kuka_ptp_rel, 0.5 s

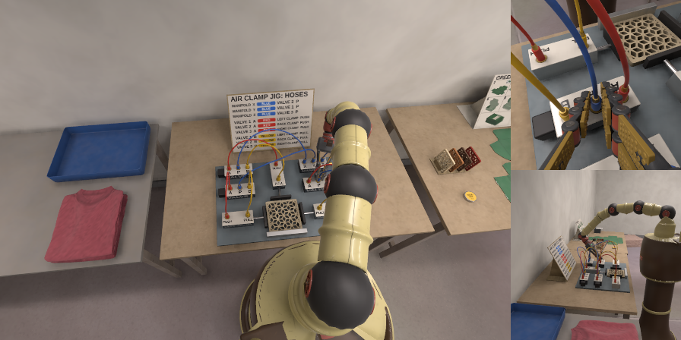R joints 31 83 6 49 0 90 -1, 504 -288 88, -64 38 -67, 51 86 1, 15. Torso joints 435. Base. Camera 44 167 1111, 49 -14 -86, -29 -96 0

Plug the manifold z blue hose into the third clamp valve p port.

PTP_REL {A1 -0.06, A2 0.35, A3 0.30, A4 0.00, A5 0.04, A6 -0.64, A7 0.05}
GRIP(0.0)
